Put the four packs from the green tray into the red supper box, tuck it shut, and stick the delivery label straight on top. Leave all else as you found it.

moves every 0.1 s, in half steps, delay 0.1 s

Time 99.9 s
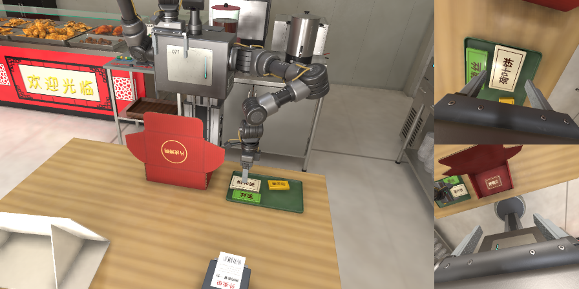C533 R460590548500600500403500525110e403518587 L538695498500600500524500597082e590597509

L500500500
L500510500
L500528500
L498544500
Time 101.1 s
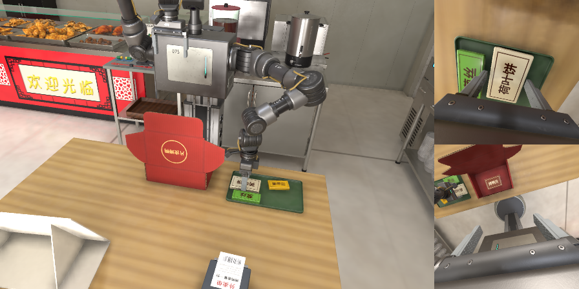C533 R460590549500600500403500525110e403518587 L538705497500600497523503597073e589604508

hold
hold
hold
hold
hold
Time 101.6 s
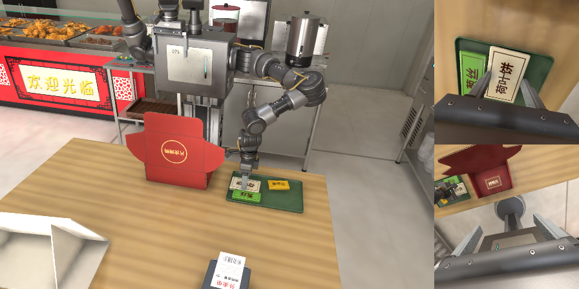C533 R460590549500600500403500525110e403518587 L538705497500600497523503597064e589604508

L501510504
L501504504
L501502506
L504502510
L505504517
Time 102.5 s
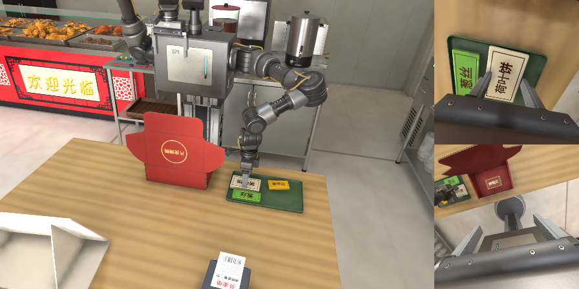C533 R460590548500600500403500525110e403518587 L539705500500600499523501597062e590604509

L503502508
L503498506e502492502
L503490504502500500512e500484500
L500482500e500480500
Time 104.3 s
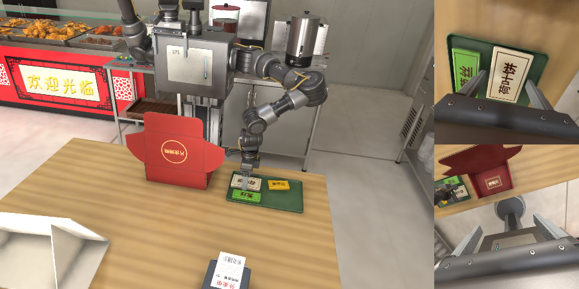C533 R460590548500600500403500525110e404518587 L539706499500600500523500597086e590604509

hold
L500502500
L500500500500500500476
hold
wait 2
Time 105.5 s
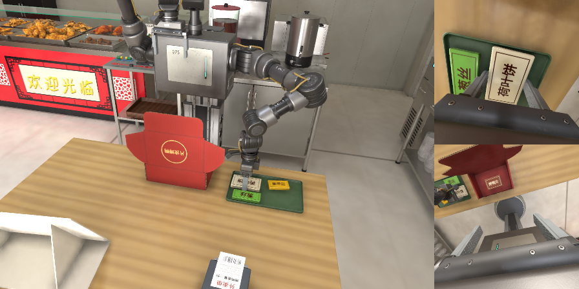C533 R460590548500600500403500525110e404518587 L539707499500600500523500597074e589605509

L487420506500498500500e498446502
L472404515
L443402524502496500500
L418416532
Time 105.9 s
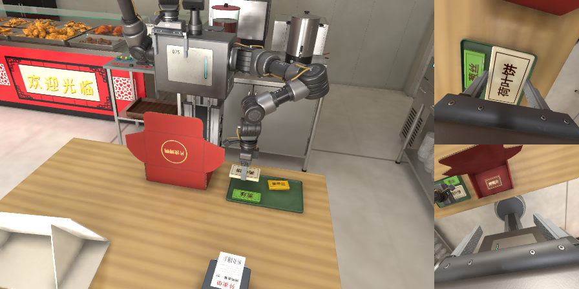C533 R460590548500600500403500525110e403518587 L536692501500600499522501597074e590597509

L390442532
L376468533500498500500e373470454
L367488530e361484456
L367494530500500500500e358488465
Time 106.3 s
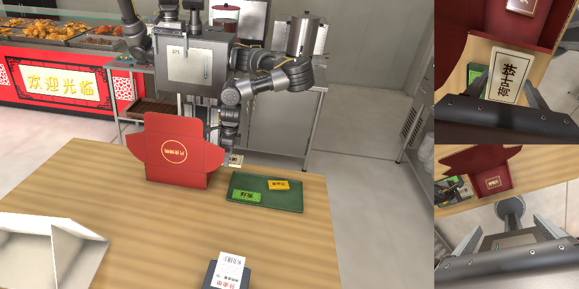C533 R460590548500600500403500525110e404518587 L516683507500600500520500598074e573588503

L369498530e360496475
L367498530e360498485
L367498528e363500494
L373498527e373502503
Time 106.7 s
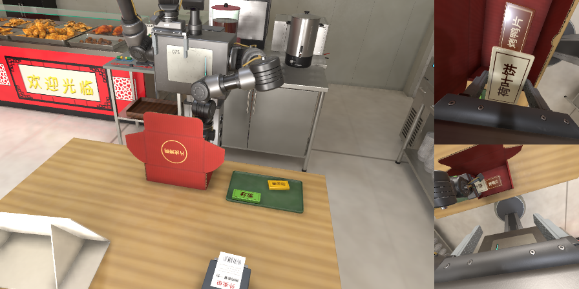C533 R460590548500600500403500525110e404518587 L491682513501600500521500598074e546587497

L390498524e394502508
L414498518e415500512
L451498510
hold
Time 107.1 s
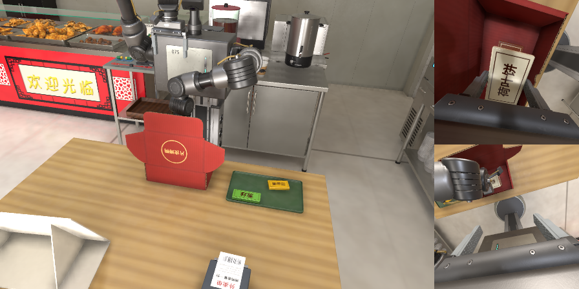C533 R460590548500600500403500525110e404518587 L471682517501600500521500598074e524587499

hold
hold
hold
L500526502
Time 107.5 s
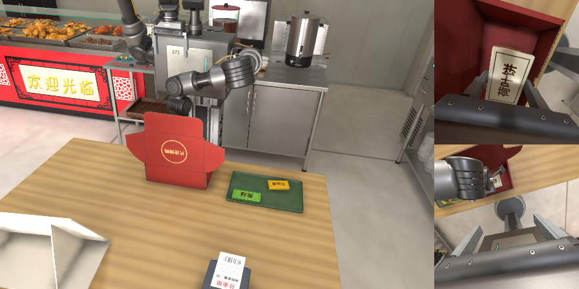C533 R460590548500600500403500525110e404518587 L470682517500600500521500598074e522587499

L500554502
L500582500
L500588498
L502576500
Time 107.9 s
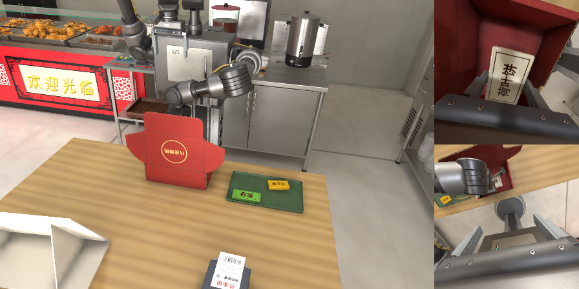C533 R460590548500600500403500525110e404518587 L470693517500600500521500598074e521594498

L502552500
L500530500
L498518502500500500511
hold
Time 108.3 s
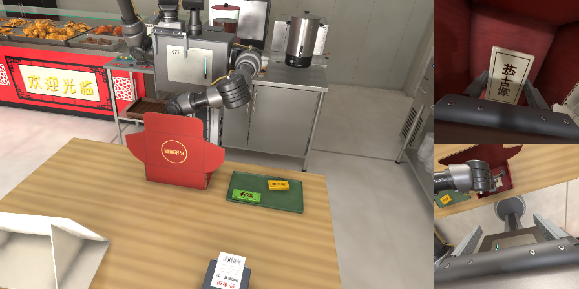C533 R460590548500600500403500525110e404518587 L470702517500600500521500598074e520603498

L500502500
hold
hold
hold
L500476500
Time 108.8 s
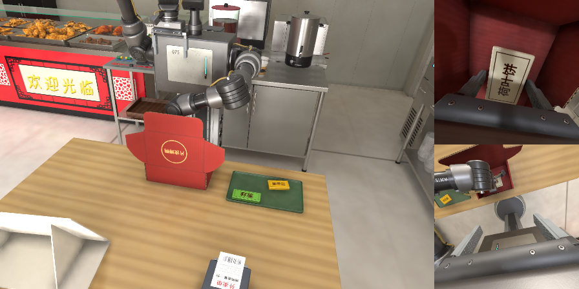C533 R460590548500600500403500525110e403518587 L470703517500600500521500598085e519604498

L502448500e504456501
L506414499e514426502
L520398497
L557412489
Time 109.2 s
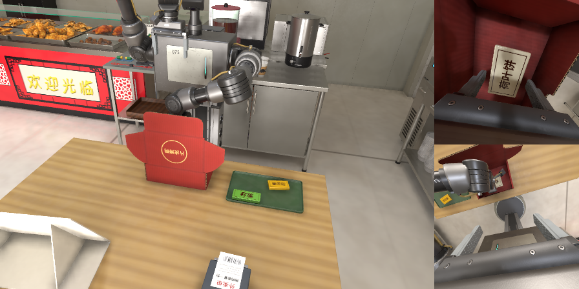C533 R460590548500600500403500525110e403518587 L470695517500600500521500598085e521597498

L596440480500500500500
L625474473
L637492469e642488501
L641504470e646494510
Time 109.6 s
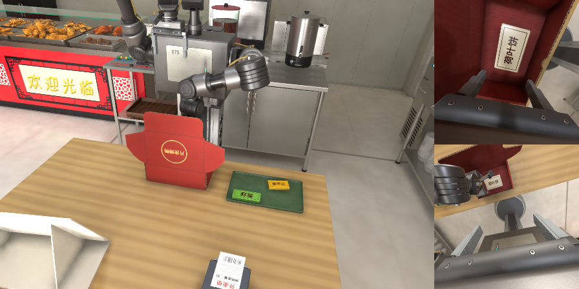C533 R460590548500600500403500525110e403518587 L485682514500600499521501598085e538587497

L637504471
L636504467
L633508460500500500491
L622518439
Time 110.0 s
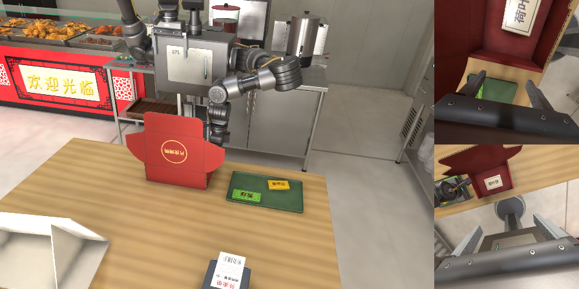C533 R460590548500600500403500525110e403518587 L511682508500600500521500598085e566587500

L606530418500500500481
L580540397e550524520
L555542393500500498491
L537536403
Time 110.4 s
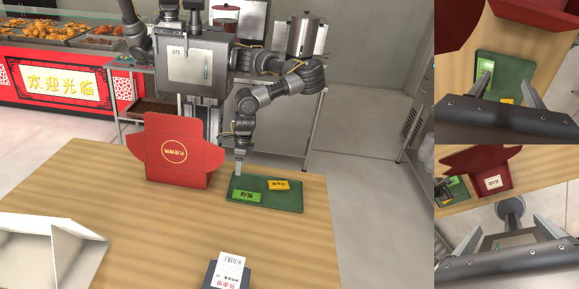C533 R460590548500600500403500525110e403518587 L532687494499600500521500598066e585592507

L524528427
L511516458
hold
hold
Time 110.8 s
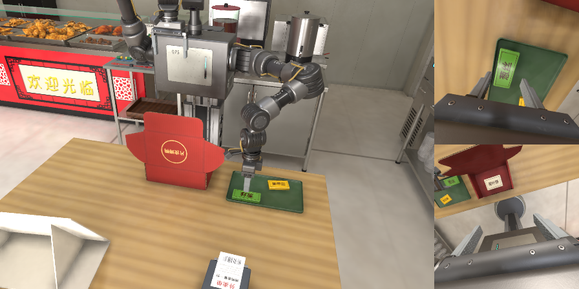C533 R460590548500600500403500525110e403518587 L538693479500600501521499598061e584595506

L498498500
hold
hold
L500520500
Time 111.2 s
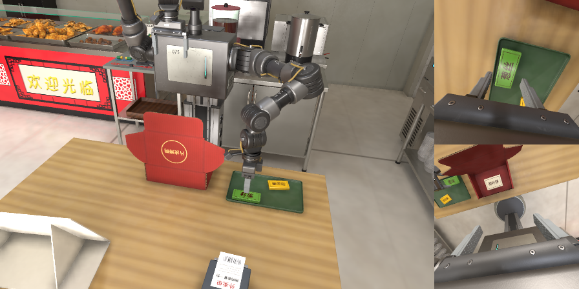C533 R460590548500600500403500525110e403518587 L538693479500600500521500598061e584595506

L500538500
L498552502
L498548500
L500542500
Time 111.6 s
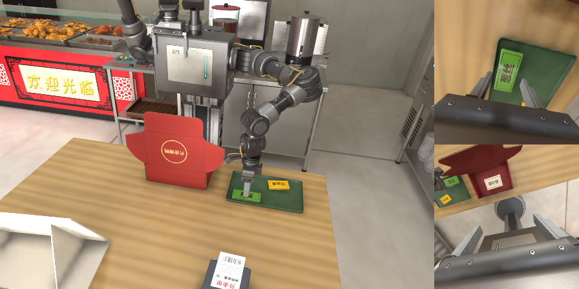C533 R460590548500600500403500525110e403518587 L538699479500600500521500598061e583599505

L500530500
L500518502
L500508502
L501504508
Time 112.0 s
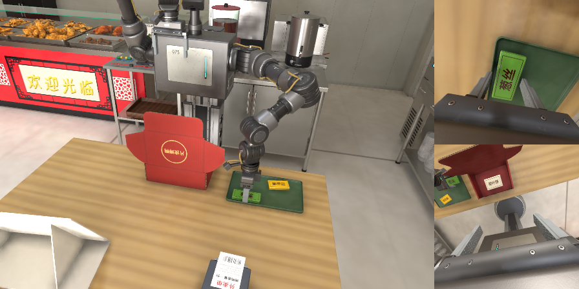C533 R460590548500600500403500525110e403518587 L538705479500600500521500598061e582603505

L502500514
L503500518e505492503
L503500516e507494503
L502504510
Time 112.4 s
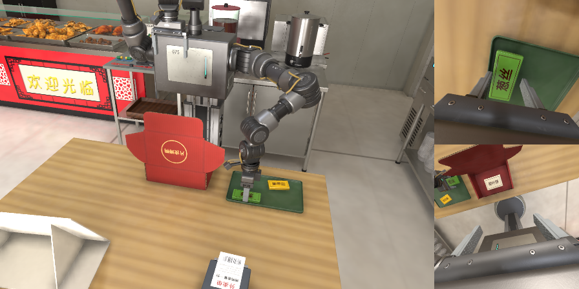C533 R460590548500600500403500525110e403518587 L538706481500600500521500598061e583603505

L501506504
L500508500
hold
L500502500
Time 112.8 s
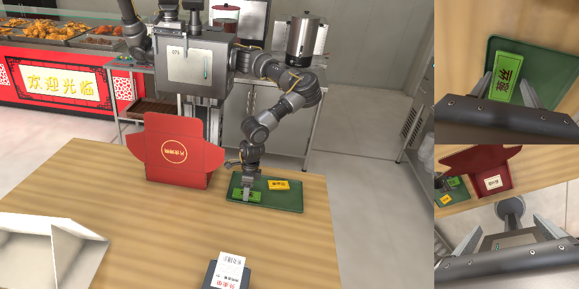C533 R460590548500600500403500525110e404518588 L538707482500600500521500598061e583603505

hold
L500500500500500500476
hold
hold
hold
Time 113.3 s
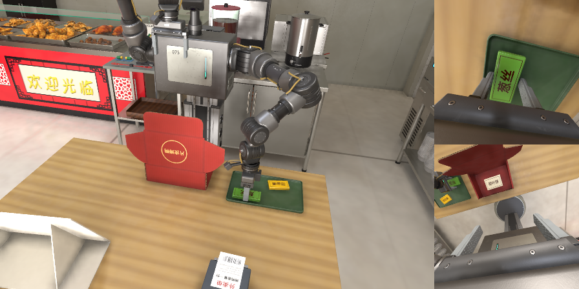C533 R460590548500600500403500525110e404518588 L538707482500600500521500598050e583604505

hold
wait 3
L498478502
L497456507
L491430522
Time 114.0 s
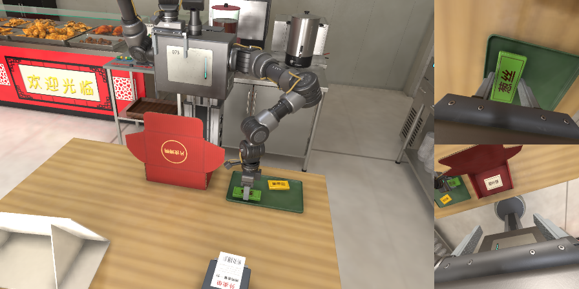C533 R460590548500600500403500525110e404518588 L538705482500600500521500598049e583603505

L486422547
L476420573e514450512
L464426591e499450506
L442438593
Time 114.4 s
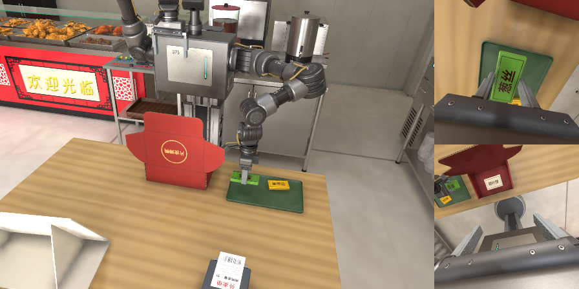C533 R460590548500600500403500525110e404518587 L535691491500600499521501598049e587595508

L421452584
L395468564
L382484548
L372494535e366488459
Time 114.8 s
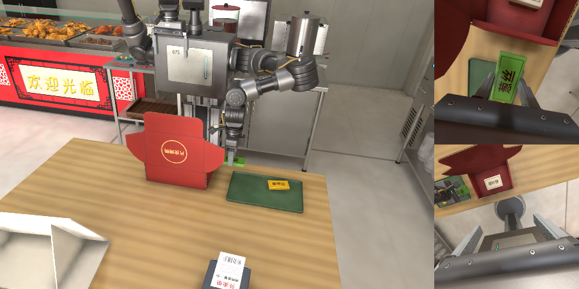C533 R460590548500600500403500525110e404518587 L520683506500600499521501598049e577588504

L369498530e359488469
L371498528
L371498530
L373498529
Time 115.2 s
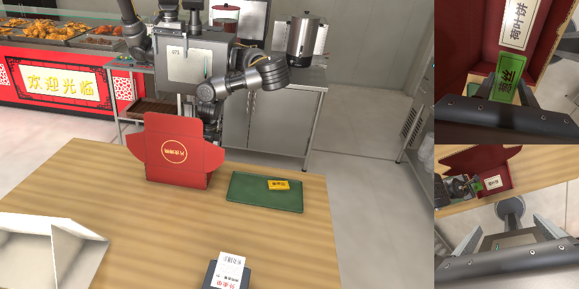C533 R460590548500600500403500525110e404518587 L496682511500600500521500598049e551586498

L379498526
L396498523
L420498517
L455500510
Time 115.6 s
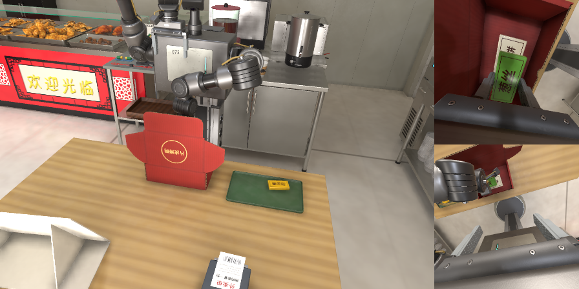C533 R460590548500600500403500525110e404518587 L474682516501600500521500598049e528588498

hold
L498500500
hold
hold
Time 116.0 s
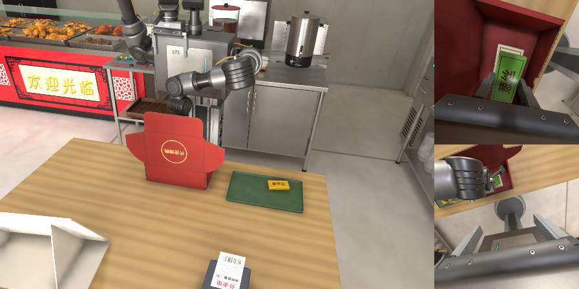C533 R460590548500600500403500525110e404518587 L470682517500600500521500598049e522588499

L500522500e496510499
L500546500
L502568500
L500576500
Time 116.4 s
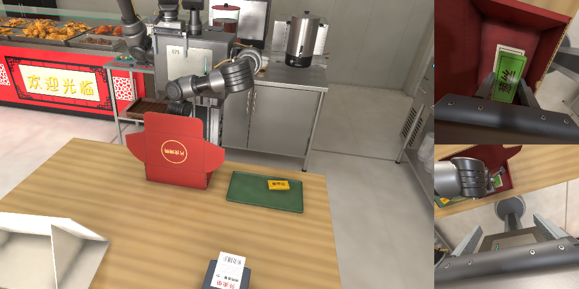C533 R460590548500600500403500525110e403518587 L470687517500600500521500598049e522590499

L500564500
L500546502
L500524502
L500514500500500500511
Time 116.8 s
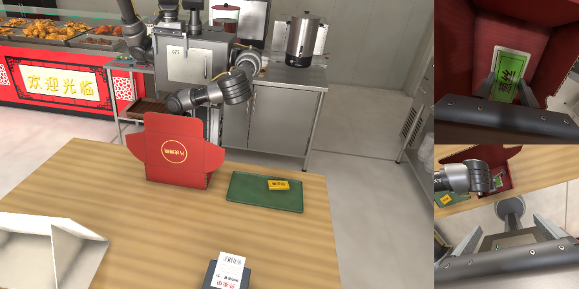C533 R460590548500600500403500525110e403518587 L470699517500600500521500598049e520600498

L500506500
hold
hold
L500500500
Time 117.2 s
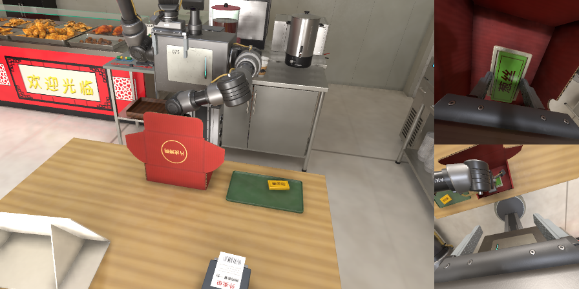C533 R460590548500600500403500525110e403518587 L470700517500600500521500598060e520602498

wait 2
L500476500
L504448499
L518416497e525426502
L539406493e551422500
L578426483e585434498
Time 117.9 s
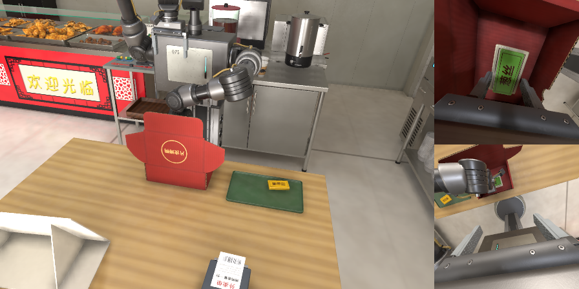C533 R460590548500600500403500525110e403518587 L471692517500600500521500598060e522595498

L613462475
L637490471
L643502470
L641506470500498500500
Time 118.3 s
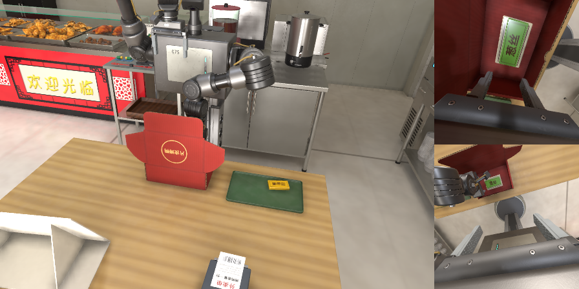C533 R460590548500600500403500525110e403518587 L490682513500600500521500598060e542587497

L639508471e651504528
L639510473500496498500
L638514475500494498500
L638522475500490500500
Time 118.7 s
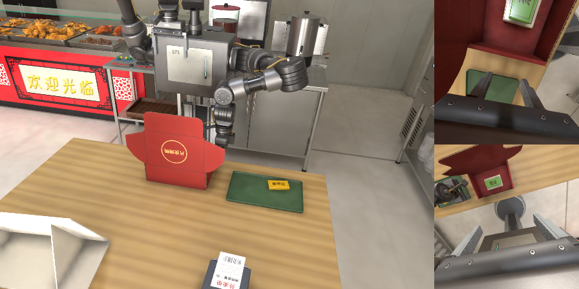C533 R460590548500600500403500525110e403518587 L516683507500600500520500598060e571588502

L638528477500486500500
L640530477500484500500e620526573
L638530477500484498500
L634528478500484498500
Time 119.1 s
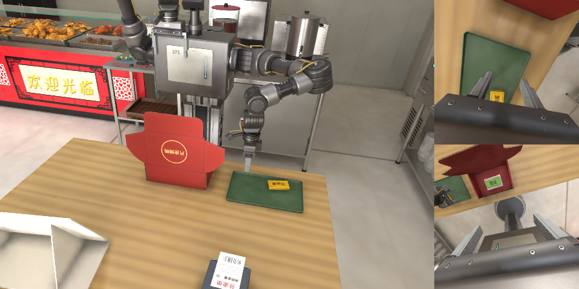C533 R460590548500600500403500525110e403518587 L542688503499600500512500599060e596593514

L628530479500486498500
L610524482500488500500
L585518486498490500500
L549510492
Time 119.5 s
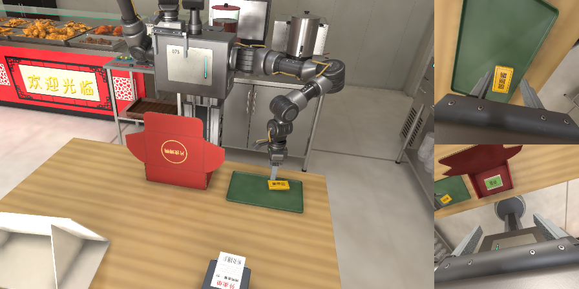C533 R460590548500600500403500525110e403518587 L567694498500600501503499600060e613598528

hold
L502498498500500498500
hold
hold
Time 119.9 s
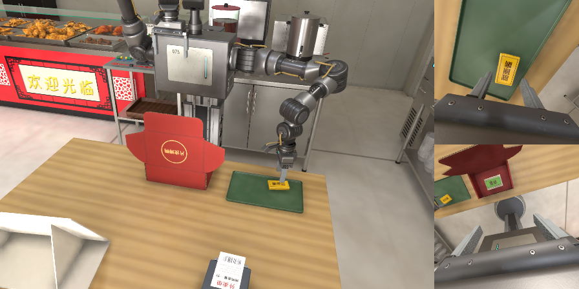C533 R460590548500600500403500525110e403518587 L573695497500600500500500600060e616600532

L498520500
L498538500
L498552500
L500550498
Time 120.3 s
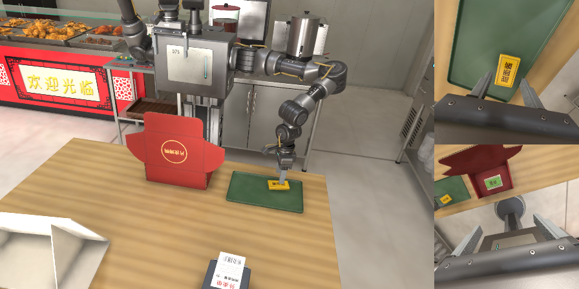C533 R460590548500600500403500525110e403518587 L573698497500600500500500600060e615601531

L500540500
L500530502
L498516502
L498510500
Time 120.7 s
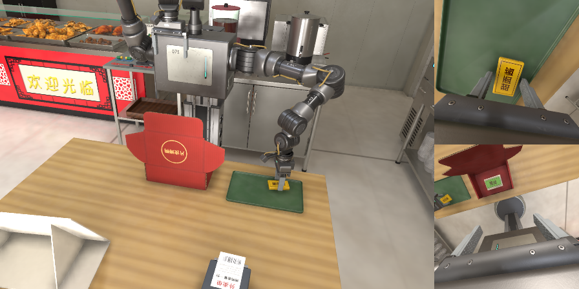C533 R460590548500600500403500525110e403518587 L573706497500600500500500600060e614604529

hold
hold
hold
L500500502500500500477
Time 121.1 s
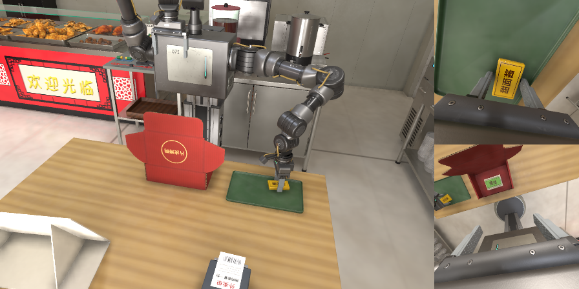C533 R460590548500600500403500525110e403518587 L573707497500600500500500600060e613605528

hold
hold
L500498500
hold
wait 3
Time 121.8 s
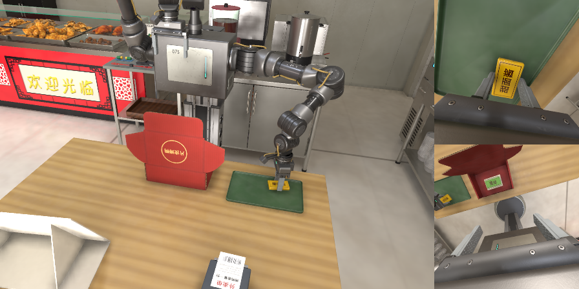C533 R460590548500600500403500525110e403518587 L573707497500600500500500600049e613605529

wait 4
L498476500
L492452501
L466432506500504500500
L435430511500510500500
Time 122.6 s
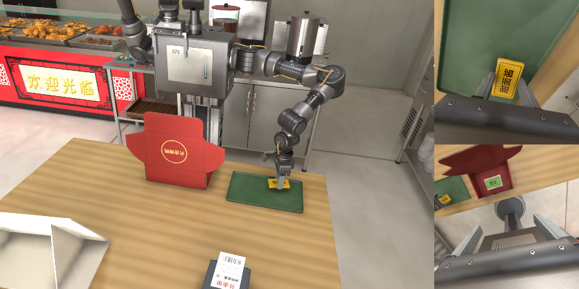C533 R460590548500600500403500525110e403518587 L572703497500600500500500600049e614603530

L403438514500514500500
L383446515500516500500
L373454519502518500500
L370456522502518500500e400464423
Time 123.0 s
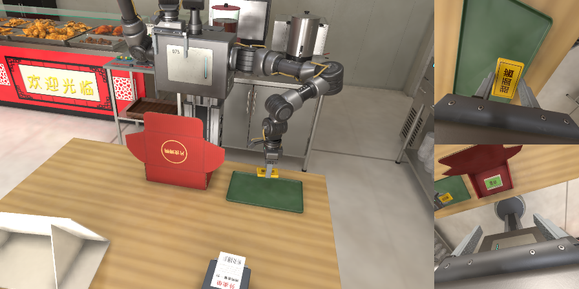C533 R460590548500600500403500525110e403518587 L557691500500600499508501600049e607598523

L370460524502516500500e394462426
L370466524500514500500e385466432
L366478526e374476436
L365488527500506500500e365484441
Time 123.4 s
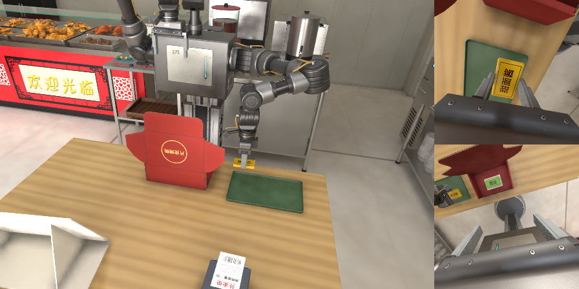C533 R460590548500600500403500525110e404518587 L532684504500600500518500598049e588592509

L365494529e362492450
L365496529e356488463
L367498528500500502500e352472478
L365498529e352474488
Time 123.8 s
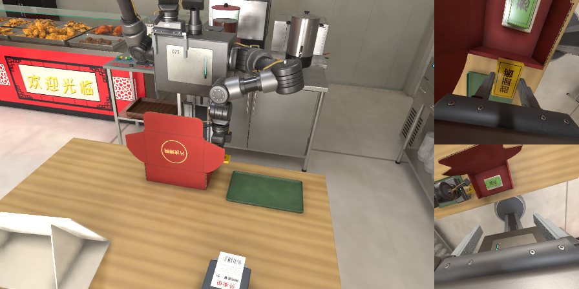C533 R460590548500600500403500525110e403518587 L507682509501600500521500598049e561589499

L369496528e362486497
L371498528e369500504
L389498525
L414500518
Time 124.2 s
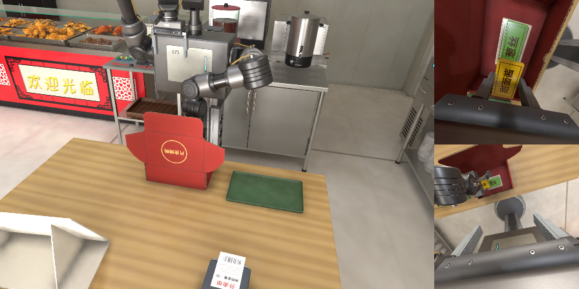C533 R460590548500600500403500525110e404518587 L482682515500600500521500598049e534586498

L451500512
L481498505
L498498500
hold
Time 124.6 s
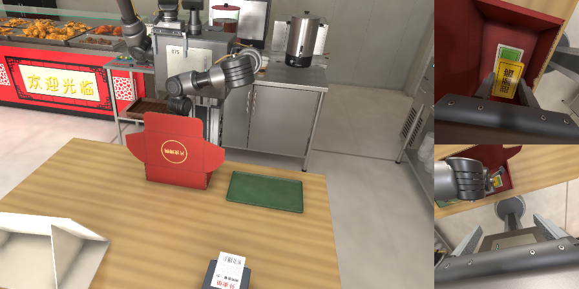C533 R460590548500600500403500525110e403518587 L470682517500600500521500598049e522587499

hold
L500520500
L500540500
L500556500
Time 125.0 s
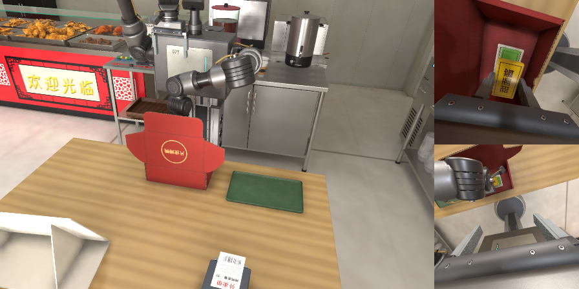C533 R460590548500600500403500525110e403518587 L470683517500600500521500598049e522587499

L500558500
L500550500
L500536500
L500522500
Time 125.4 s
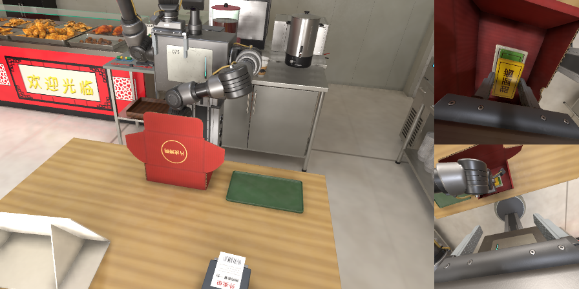C533 R460590548500600500403500525110e403518587 L470693517500600500521500598049e521596498

L500512500500500500511
hold
hold
hold
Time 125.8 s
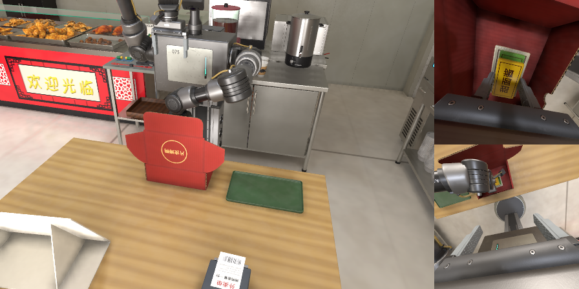C533 R460590548500600500403500525110e403518587 L470696517500600500521500598057e520598498

hold
hold
R491516495512522490493 L504476499503500516495
R484532488525544480484 L512452500508500533487e609482486
R474548480536564470500 L537432492511500553500e693486488
